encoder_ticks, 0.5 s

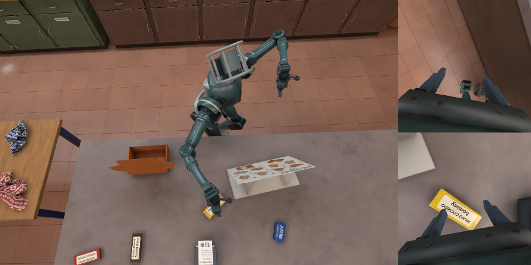R joints 97 84 -79 61 -95 90 -65, 412 -686 68, 27 -6 -96, 62 -75 22, 84. L joints 127 65 -106 130 -81 87 63, 378 244 88, 27 0 -96, 0 -100 0, 85. Torso joints 302. Base. Camera 443 -828 1414, -26 32 -91, 83 56 -4
3150,3004,1153,2739,962,3076,1310,84,3491,2791,839,3528,1121,3037,2765,85,302,0,0,2048

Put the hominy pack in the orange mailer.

3199,2917,1060,2614,931,3210,837,84,3487,2791,843,3528,1121,3038,2765,85,302,0,0,2048
